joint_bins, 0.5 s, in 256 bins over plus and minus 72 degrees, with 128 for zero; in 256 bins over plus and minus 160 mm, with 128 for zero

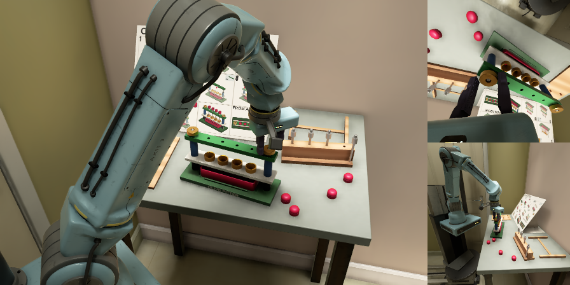R joints 25 28 37 110 -38 57 -61, 519 22 149, 0 0 -100, -94 34 0, 36. Torso joints 524. Base. Camera -27 -457 736, 50 60 -62, 75 -66 -3

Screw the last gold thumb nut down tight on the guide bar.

146 136 150 127 110 135 38 127 128 128 128 128
